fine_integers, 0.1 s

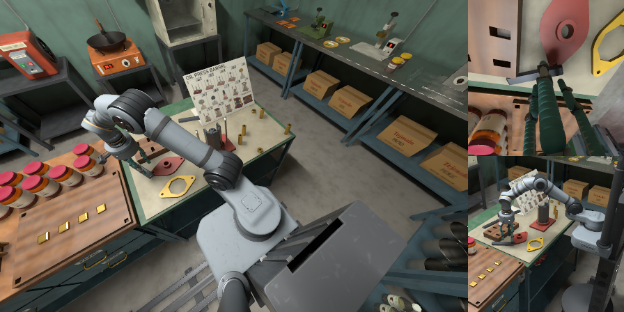R 570 292 74, 1 0 -100, -58 -81 -1, 56. Base. Camera -1 130 746, 46 -31 -83, -56 -83 0
57005,29152,7409,-29864,9608,-75,5637,0,0,0

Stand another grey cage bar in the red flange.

56979,29651,6809,-29850,9609,-91,5639,0,11,2
